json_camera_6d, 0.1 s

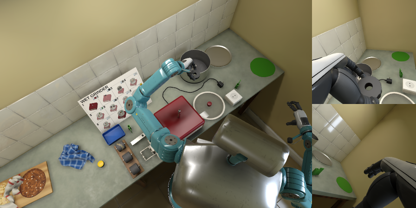R 738 54 1087, 8 -15 99, -1 -99 -15, 96, tips 15 -12 123, 21 106 124, 4 106 125. L 207 -167 1061, 54 46 70, -21 89 -42, 31, tips 16 -13 124, 16 -74 126, 6 -45 63. Base. Camera 1289, -7 -44 -89
{"right": {"position": [0.738, 0.054, 1.087], "rotation": [-0.997, 0.000, 0.076, -0.012, -0.988, -0.152], "gripper": 0.096, "thumb": [0.015, -0.012, 0.123], "index": [0.021, 0.106, 0.124], "middle": [0.004, 0.106, 0.125]}, "left": {"position": [0.207, -0.167, 1.061], "rotation": [0.812, -0.079, -0.578, -0.210, 0.885, -0.416], "gripper": 0.031, "thumb": [0.016, -0.013, 0.124], "index": [0.016, -0.074, 0.126], "middle": [0.006, -0.045, 0.063]}, "base": [0.000, 0.000, 0.000]}

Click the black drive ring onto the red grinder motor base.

{"right": {"position": [0.739, 0.054, 1.087], "rotation": [-0.997, 0.000, 0.076, -0.011, -0.988, -0.152], "gripper": 0.096, "thumb": [0.015, -0.012, 0.123], "index": [0.021, 0.106, 0.124], "middle": [0.004, 0.106, 0.125]}, "left": {"position": [0.207, -0.167, 1.061], "rotation": [0.812, -0.079, -0.579, -0.209, 0.885, -0.415], "gripper": 0.016, "thumb": [0.017, -0.031, 0.122], "index": [0.017, -0.056, 0.122], "middle": [0.006, -0.045, 0.063]}, "base": [0.001, -0.003, 0.007]}
